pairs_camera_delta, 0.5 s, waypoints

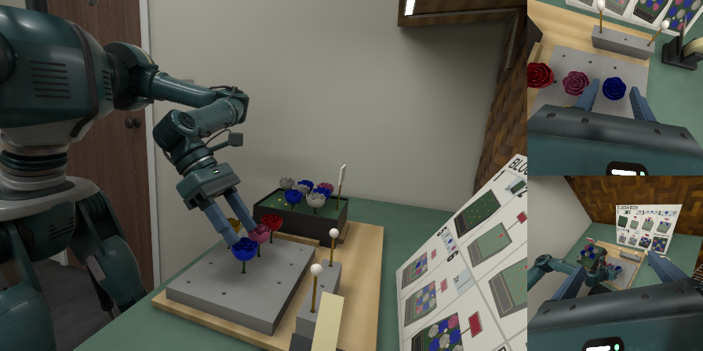R -193 -247 274, 80 45 39, 24 35 -91, 110. L -40 95 497, 56 83 -7, -39 19 -90, 54. Base. Camera 322, 4 -97 -23

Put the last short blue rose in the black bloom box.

R: position x=+0 y=+0 z=+0 | L: position x=+6 y=+23 z=+1 rotation rx=-0.1 ry=+0.0 rz=-0.1 | base forward=+0 left=+0 turn_left=+0.0
